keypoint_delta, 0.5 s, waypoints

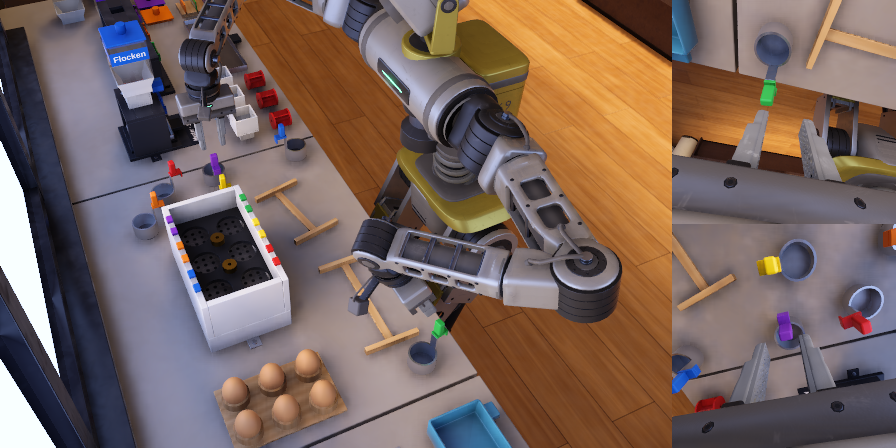R -269 930 1165, 0 100 0, -93 0 -38, 32. L 144 919 722, 42 89 20, -42 -1 91, 33. Base. Camera 1070, 0 71 70, 100 0 0

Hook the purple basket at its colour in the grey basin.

R500500500 L530512476489495516506494526 B500500500
